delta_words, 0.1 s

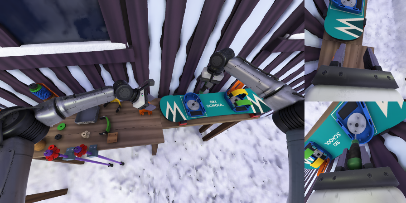R 310 438 420, 0 100 0, -95 0 31, 29. L -5 453 306, 70 71 8, 11 0 -99, 50. Base. Head -6 55. Camera 660, 0 82 57, 100 0 0

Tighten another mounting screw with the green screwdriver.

R left 1 down 2 tipaway 1 cw 30 close 28 L right 0 B500500500
